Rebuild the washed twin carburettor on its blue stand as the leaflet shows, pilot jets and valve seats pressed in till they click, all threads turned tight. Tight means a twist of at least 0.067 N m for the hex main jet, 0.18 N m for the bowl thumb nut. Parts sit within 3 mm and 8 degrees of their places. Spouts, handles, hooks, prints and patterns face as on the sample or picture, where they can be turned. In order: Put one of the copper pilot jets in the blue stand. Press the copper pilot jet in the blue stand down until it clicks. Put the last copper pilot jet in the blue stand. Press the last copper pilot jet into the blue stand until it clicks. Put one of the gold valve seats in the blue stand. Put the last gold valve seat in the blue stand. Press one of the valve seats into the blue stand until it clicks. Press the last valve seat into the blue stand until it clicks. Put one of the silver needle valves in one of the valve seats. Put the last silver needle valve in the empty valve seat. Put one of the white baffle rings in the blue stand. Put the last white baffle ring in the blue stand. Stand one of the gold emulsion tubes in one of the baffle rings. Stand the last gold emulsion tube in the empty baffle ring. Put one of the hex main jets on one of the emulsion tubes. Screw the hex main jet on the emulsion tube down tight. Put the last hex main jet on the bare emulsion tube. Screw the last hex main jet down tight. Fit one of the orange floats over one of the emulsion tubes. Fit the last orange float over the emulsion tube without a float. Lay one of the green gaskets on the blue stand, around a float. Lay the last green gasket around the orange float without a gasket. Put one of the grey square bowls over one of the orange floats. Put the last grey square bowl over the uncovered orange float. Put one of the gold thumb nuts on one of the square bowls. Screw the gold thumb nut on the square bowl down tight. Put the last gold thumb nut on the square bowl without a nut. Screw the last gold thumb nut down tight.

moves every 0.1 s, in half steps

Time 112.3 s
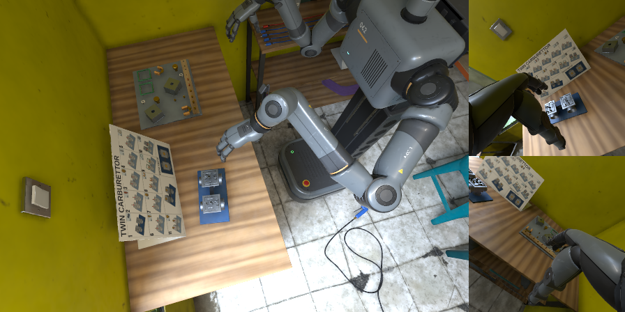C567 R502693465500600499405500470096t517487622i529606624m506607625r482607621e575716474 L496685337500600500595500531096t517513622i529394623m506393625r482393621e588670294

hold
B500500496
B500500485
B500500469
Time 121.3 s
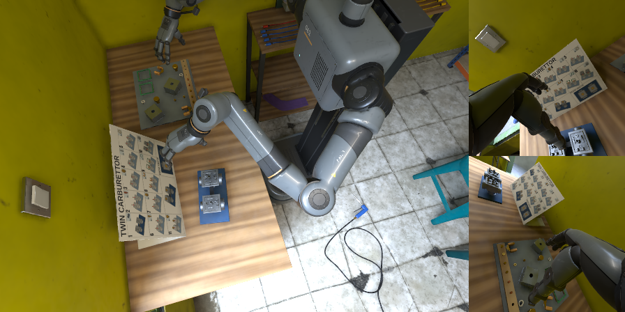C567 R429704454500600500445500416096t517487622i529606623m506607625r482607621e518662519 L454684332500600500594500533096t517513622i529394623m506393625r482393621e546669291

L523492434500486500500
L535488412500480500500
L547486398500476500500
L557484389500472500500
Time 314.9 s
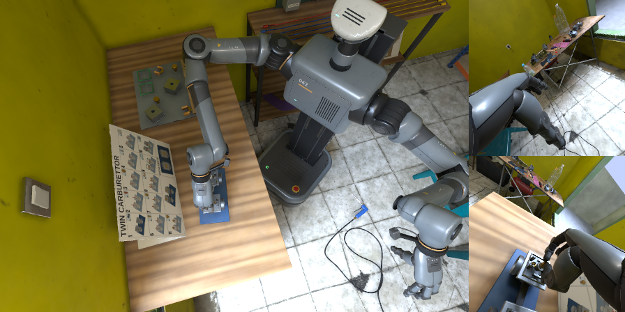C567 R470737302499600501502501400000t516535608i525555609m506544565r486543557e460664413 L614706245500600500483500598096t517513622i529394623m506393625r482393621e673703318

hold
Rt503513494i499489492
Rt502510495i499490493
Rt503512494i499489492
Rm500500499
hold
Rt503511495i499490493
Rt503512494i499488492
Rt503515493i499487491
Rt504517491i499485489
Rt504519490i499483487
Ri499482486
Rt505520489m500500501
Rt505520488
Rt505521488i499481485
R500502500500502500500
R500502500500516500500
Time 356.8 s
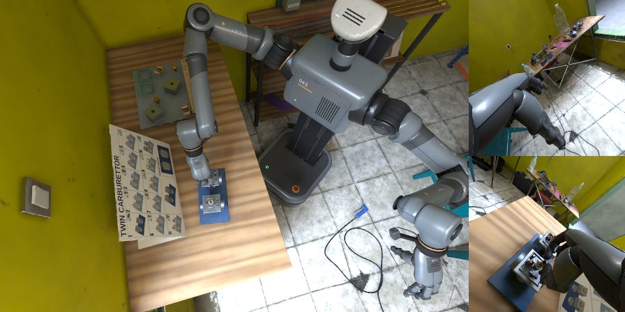C567 R466737327499600502533502406000t518534607i525558608m506544573r487540565e464649430 L614706245500600500483500598096t517513622i529394623m506393625r482393621e674703318

R501500501503440500500r500500502
R504500499503422500500
R506500497501404499500
R504498496500396497500e492550425
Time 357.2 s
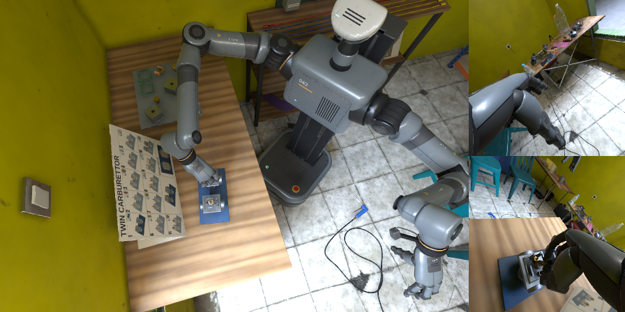C567 R467736327499600502582502443002t517533608i525559608m506544575r487540566e460660423 L614706245499600500483500598096t517513622i529394623m506393625r482393621e674703318

R503498497500394497500
R504500502500392500500e513528406
R506504503501394501500
R503502503504404502500
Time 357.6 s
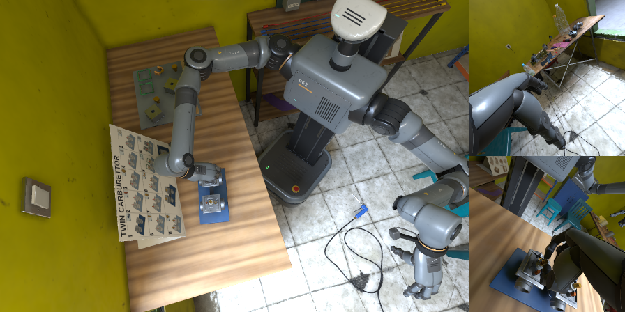C567 R468736327501600500599499510002t517533608i525559609m506544575r487540566e462668404 L614706245500600500483500598096t517513622i529394623m506393625r482393621e674703318

R501502501504424502500e525512438
R499500501503456503500
hold
R499500501500498503500
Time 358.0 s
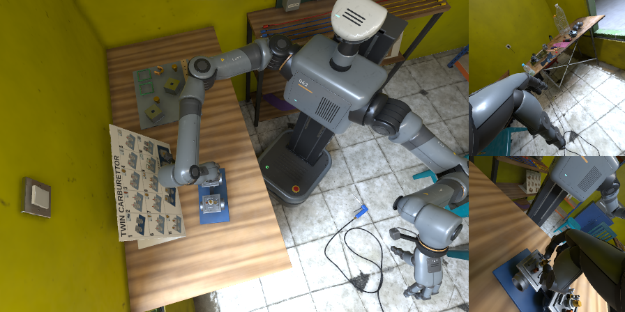C567 R468736327500600502590499545002t517533608i525559609m506544575r487540566e465670396 L614706245500600500483500598096t517513622i529394623m506393625r482393621e674703318

R500500500
R500500500500500500500
hold
hold
hold
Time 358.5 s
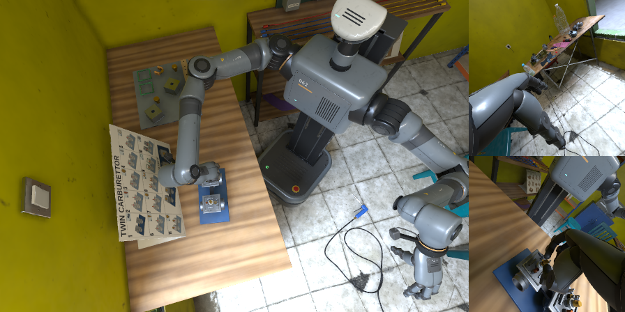C567 R468736327500600502589499545002t517533608i525559609m506544575r487540566e465670396 L614706245500600500483500598096t517513622i529394623m506393625r482393621e673703318

R503498503500504500500t500506500i500495500
R506498503497514500500
R503500500497544500500i500495500
R500500500500576500500t500501499i500500499e480488557
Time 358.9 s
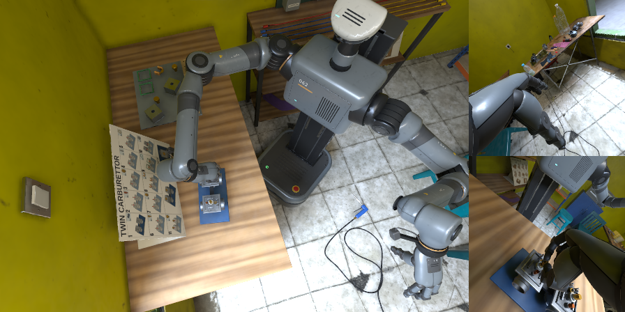C567 R469736327500600501595500530000t517536608i525555609m506544575r487540566e463669400 L614706245499600500483500598096t517513622i529394623m506393625r482393621e673703318

R497502500500598500500t501503498i500498499m500500499r500500499e479476577
R497502500499610499500t501504497i500498498m500500497r500500497
R496500501499616499500i500497499e490462600
R496498501497612500500t502505497i500496498m500500497r500500497
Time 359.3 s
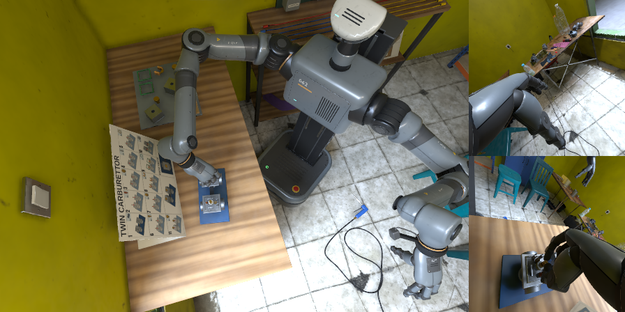C567 R468736327500600502583501444000t517536607i525556609m506544572r487540564e460663419 L614706245500600500483500598096t517513622i529394623m506393625r482393621e673703318

R497498503497598500500t502506498m500500497r500500497
R497500503499586501500t502506497i500495497m500500497r500500497e513456551
R497502503500576500500m500500497r500500497
R499500501500564500500m500500497r500500497e519452518
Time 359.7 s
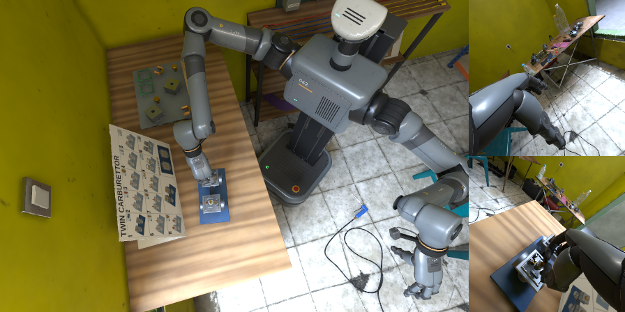C567 R467737328500600502533502406000t517536607i525556609m506544568r487540560e462653431 L614706245500600500483500598096t517513622i529394623m506393625r482393621e674703318

R499500501499556501500
R499500501499552501500m500500497r500501498e510482513
R500500503500550500500e495514521
R500502503500558500500
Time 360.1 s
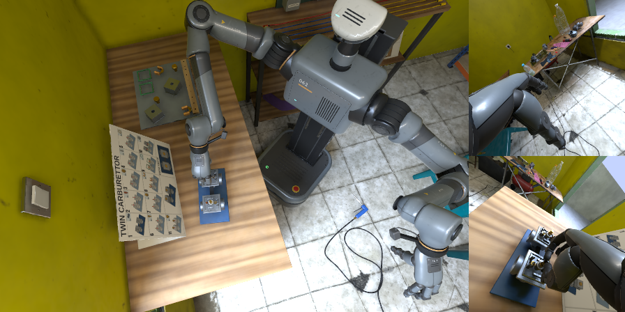C567 R467737328500600502494502400000t517536607i525556608m506544565r487541558e464649434 L614706245500600500483500598096t517513622i529394623m506393625r482393621e673703318

R500502503499568501500m500501498r500501499
R499500501499574501500
R500500500500586500500e495508469
R503500500500602500500
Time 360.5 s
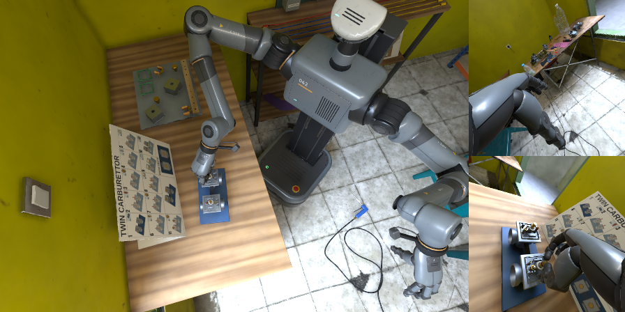C567 R467736329500600501438501422000t517536607i525556608m506545563r487542557e462653433 L614706246500600500483500598096t517513622i529394623m506393625r482393621e674703318

R503498500499612501500e503494415
R503498497499616501500
R503498497501614501500e517492393
R503498497503616500500
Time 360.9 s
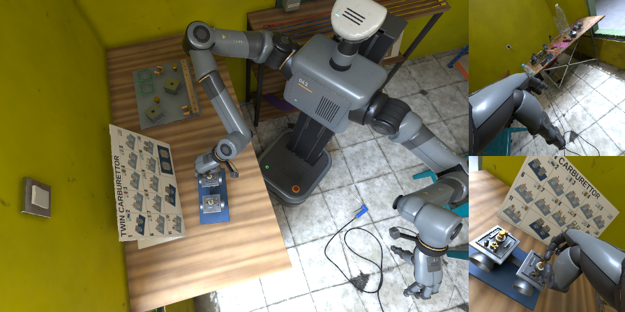C567 R467736330500600500400500496000t516536607i525555608m506545563r487542557e464652414 L614706246500600500483500598096t517513622i529394623m506393625r482393621e673703318

R503498497503608500500
R503498497501594501500e522510427
R503498497501566501500
R503498497503532500500
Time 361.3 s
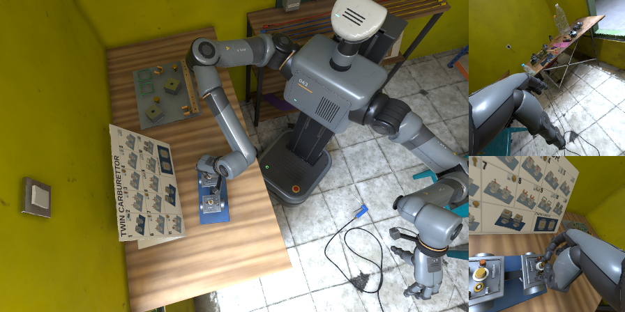C567 R468736330500600500415500553000t516536607i525556608m506545563r487542557e468654399 L614706245500600500483500598096t517513622i529394623m506393625r482393621e674703318

R500498497
hold
hold
hold
R499498499500496500500t502503499i500497499
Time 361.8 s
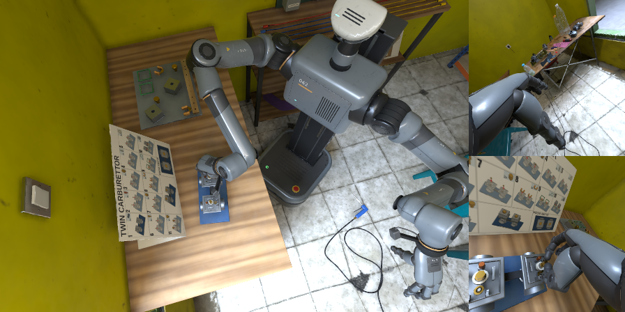C567 R468736330500600501416499554000t516536607i525556608m506545563r487542557e468654398 L614706245500600500483500598096t517513622i529394623m506393625r482393621e674703318

R499500499501486501500t500500501i500499500
R496500498501458501500t500499500i500501500
R496500498503428500500t500498500i500502500e486486549
R496500501501406499500t500497500i500503500
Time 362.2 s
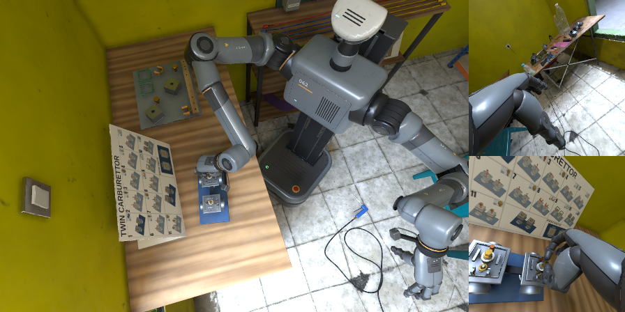C567 R467736329499600501402499517000t516535607i525557609m506545563r487542557e467653403 L615707245499600500483500598096t517513622i529394623m506393625r482393621e674703318

R496500501500396500500t500498500
R497500500500392500500e482498594
R497500497500390500500
R497500497500392500500i500501500m500499502r500499502
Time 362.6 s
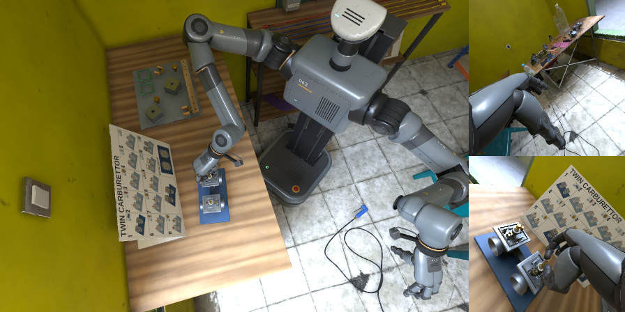C567 R467736329499600501420500441002t516533608i525559609m506545563r487542557e463652423 L614706245499600500483500598096t517513622i529394623m506393625r482393621e673703318

R497502500500392500500t501500500m500499505r500499505e499506581
R497500500500400500500m500500506r500499505
R497500497500410500500m500500506r500499506e509482527
R497500497500422500500m500500506r500499505
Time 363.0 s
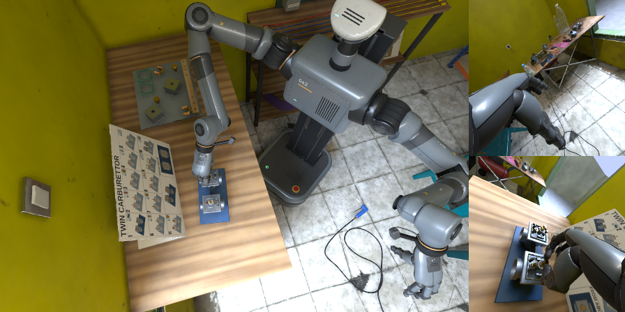C567 R467737329499600502479502402002t517533608i525559609m506544570r487540564e463652435 L614706246500600500483500598096t517513622i529394623m506393625r482393621e673703318

R499496496499434499500m500499505
R500498497499444499500r500500502
R500498497500448500500e496506487
R500500497501446501500e483538494
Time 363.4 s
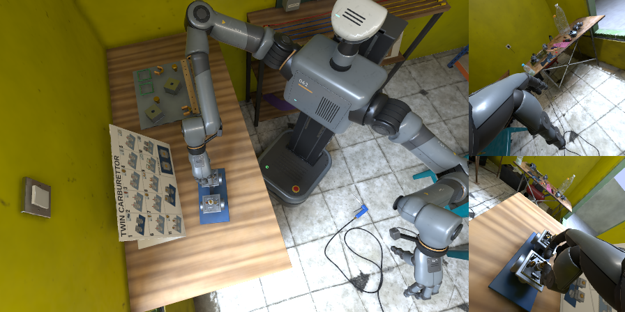C567 R467736328499600501522501402002t517533608i525559609m506543574r487540566e464649433 L614706245499600500483500598096t517513622i529394623m506393625r482393621e673703318

R500502500503438500500e476562495
R503502500501430499500e476570487
R504500499499422499500e481566471
R504498499500410500500
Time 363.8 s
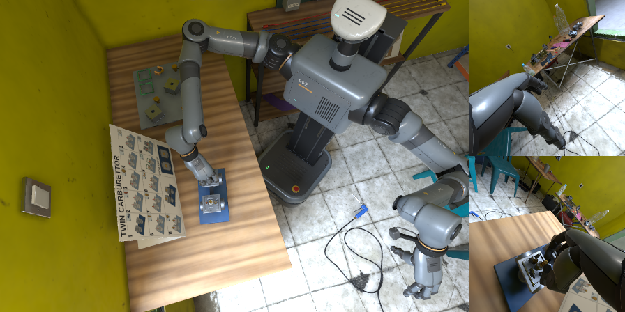C567 R468736328500600500570501428002t517533608i525559609m506543574r487540566e459663429 L614706245500600500483500598096t517513622i529394623m506393625r482393621e674703318

R504498499500396500500
R506500500501390499500
R504502502503390500500e513528400
R504502502501390501500
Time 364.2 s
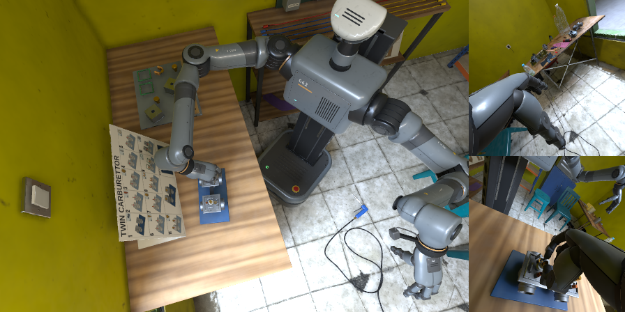C567 R468736328501600500600499501002t517533608i525559609m506543574r487540566e459672411 L614706245500600500483500598096t517513622i529394623m506393625r482393621e674703318

R504500502501392501500e530504406
R503500503503404503500
R501498501501428504500
R500500503501462504500
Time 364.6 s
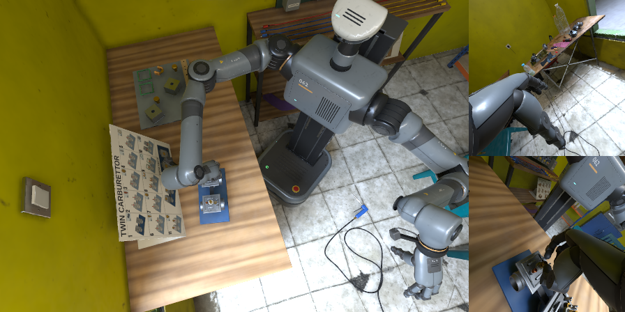C567 R469736328501600500580499559002t517533607i525559609m506543574r487540566e465673396 L615707245500600500483500598096t517513622i529394623m506393625r482393621e674703318

hold
hold
R500500500501500501500
Rt500504500i499496500
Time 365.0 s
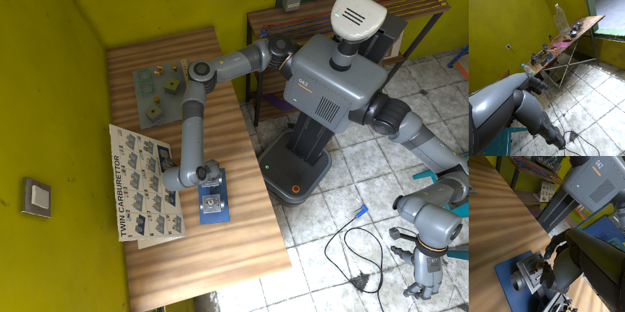C567 R469736328500600501579499561001t517533608i525559609m506543574r487540566e465673395 L614706245500600500483500598096t517513622i529394623m506393625r482393621e674703318

R499500499500504500500t500505500
R499500499500518500500t500499500i499495500
R500500500500548500500t500498500i499495500e488492528
R499500499499578501500t500500499i500500499
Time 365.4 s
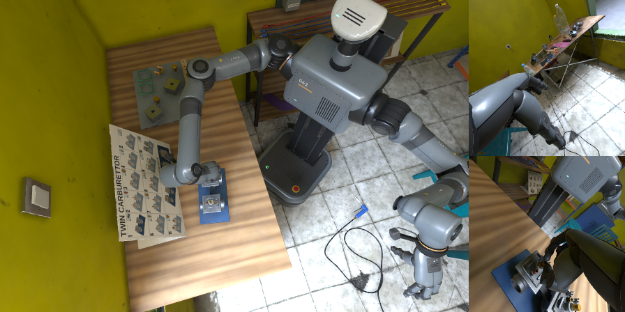C567 R469736328500600501592500539000t517534608i525554609m506543574r487540566e464673397 L614706245499600500483500598096t517513622i529394623m506393625r482393621e674703318

R496500498499598501500t501504499i500499499r500500499e474484574
R494500500499606499500t501506498i500497497m500500497r500500497
R494498500499610499500t501504499i500497499e481474597
R494498500497610500500t501504498i500496498m500500497r500500497
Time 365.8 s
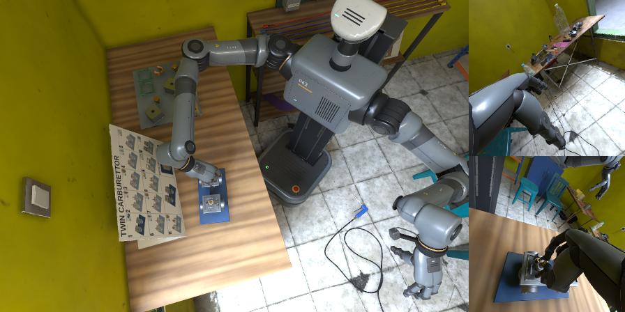C567 R468736327499600501592501462000t517535607i525555609m506543572r487540564e459669415 L614706245500600500483500598096t517513622i529394623m506393625r482393621e674703318

R496498501497612500500t501505498m500500497r500500497e499460592
R496500501497604500500t501506498i499494497m500500497r500500497
R497500503499586499500m500500497r500500497e512456554
R497502503500572500500m500500497r500500497e517446530
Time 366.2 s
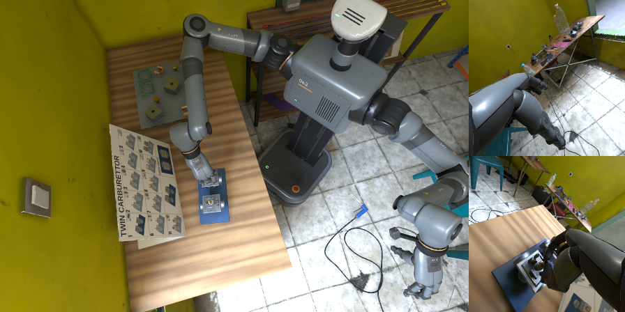C567 R468736328500600502544502410000t516536608i525555609m506544568r487540560e460660431 L614706246499600500483500598096t517513622i529394623m506393625r482393621e673703318

R497502503500568500500t502506497m500500497e522436512
R497502503499562501500m500500497r500501498
R497502503499556501500
R497502503499554499500
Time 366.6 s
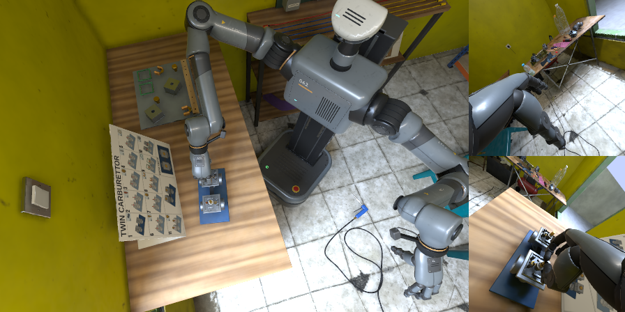C567 R467736328499600502500502400000t517536608i525555609m506544565r487541558e464650434 L615706245499600500483500598096t517513622i529394623m506393625r482393621e674703318

R498502504500556500500m500501499r500501499
R498502504500570500500e494514500
R498502504499586501500
R500500503499598501500
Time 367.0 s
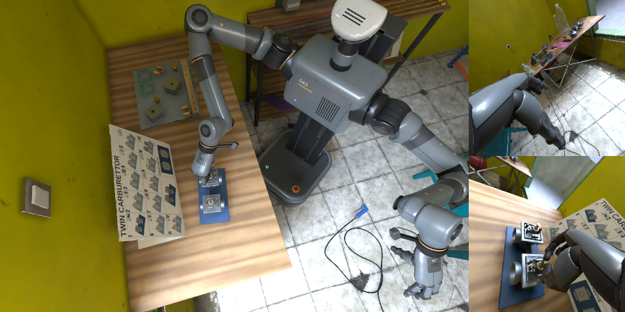C567 R467736329499600502446501416000t517536608i525555609m506545564r487542557e463652434 L614706245499600500483500598096t517513622i529394623m506393625r482393621e674703318

R501500501497606500500e499496432
R503500500499608499500
R503500500500608500500e513490403
R501500501501610501500
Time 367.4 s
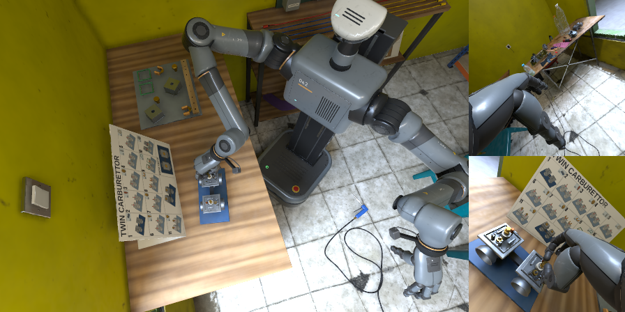C567 R467736329500600500402500481000t516535608i525555609m506545564r487542557e464651417 L614706246500600500483500598096t517513622i529394623m506393625r482393621e673703318

R503500500501610501500e523502402
R503500500501602499500
R503500500501588499500
R503500500503560500500
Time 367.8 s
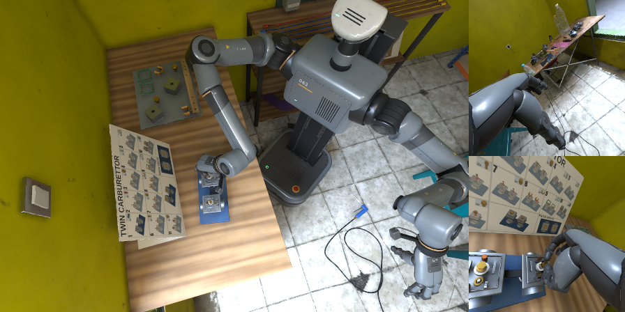C567 R468736330499600501413499549000t516535608i525555609m506545564r487542557e467653400 L614706245500600500483500598096t517513622i529394623m506393625r482393621e674703318

R501500499503528500500
hold
hold
Rm500500499r500501500
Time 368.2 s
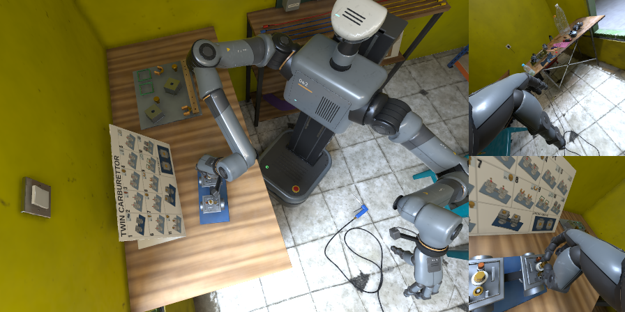C567 R468736330499600501416498554000t516535608i525555609m506545564r487542557e468654397 L614706245500600500483500598096t517513622i529394623m506393625r482393621e674703318

R501500499500496500500t502503499i500497499
R500500500500486500500t500499500i500501500m500500501r500499500e500494506
R499500499500458497500m500500501r500499500
R496500498501428499500t500498500i500502500e486486549
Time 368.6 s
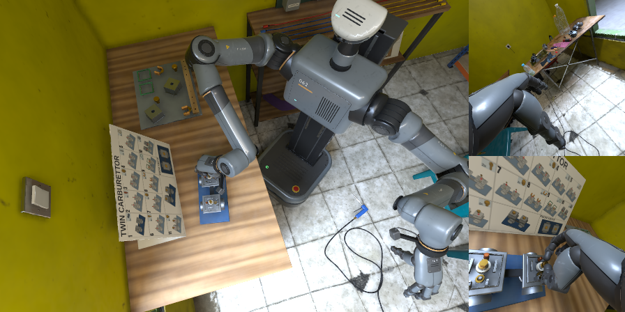C567 R467736329500600501406499534000t516534608i525555609m506545564r487542557e468653400 L614707245499600500483500598096t517513622i529394623m506393625r482393621e674703318

R497500500500406500500t500497500i500503500
R497500500500394500500t500497500e478492587
R497500500500390500500i500503500m500500502r500500502
R499500499499390499500t501501500m500499505r500499505
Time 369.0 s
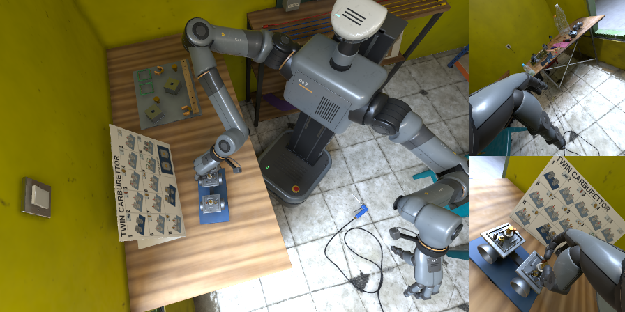C567 R467736329499600501409500458004t516531608i525559609m506544565r487542558e463652417 L614706245499600500483500598096t517513622i529394623m506393625r482393621e674703318

R499502499500392500500m500499507r500498506e491508593
R497502500500394500500m500500507r500499506
R499500499500402500500m500500505r500500505
R499500499501410499500t501500500m500500503e509484527
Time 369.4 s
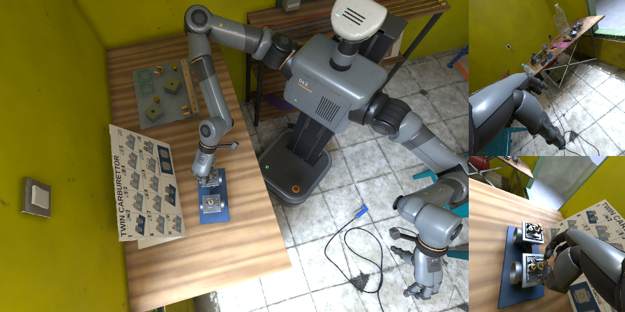C567 R467737329498600502456501410002t517533608i525560609m506544573r487540565e463653434 L614706245499600500483500598096t517513622i529394623m506393625r482393621e674703318

R499500499500420497500r500500502
R499496496499436499500m500500501e513468490
R500498497499446499500
R500498497500450500500e496506490
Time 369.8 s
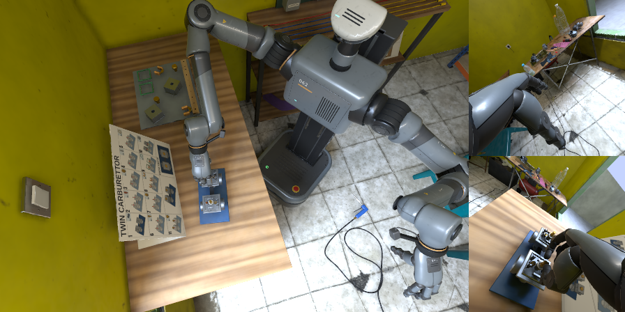C567 R467737328499600502511502401002t517533608i525560609m506544575r487540566e465647432 L614706245499600500483500598096t517513622i529394623m506393625r482393621e673703318

R501500499500448500500e482542498
R501502501501438501500e476562498
R503500500500428500500e476570487
R504500499501420499500e480570470
